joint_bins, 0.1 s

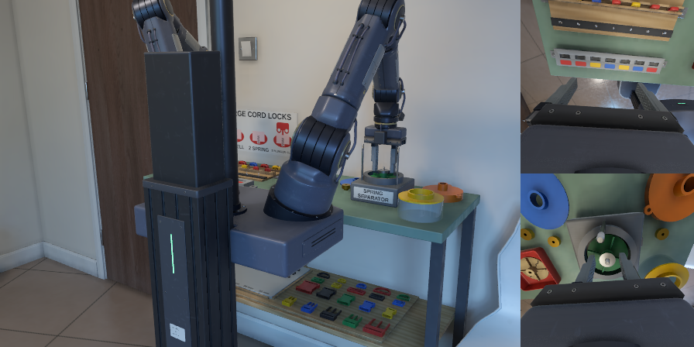R joints -13 31 -11 102 -19 51 17, 459 -195 94, 0 0 -100, 0 -100 0, 44. L joints 11 0 -16 105 -19 66 -20, 332 415 197, 0 0 -100, 0 -100 0, 110. Torso joints 478. Base. Camera -914 -741 442, 78 57 -24, 58 -81 -2

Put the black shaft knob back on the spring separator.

126 123 129 126 129 135 128 102 128 128 128 128 128 128 128 255 128 128 128 128
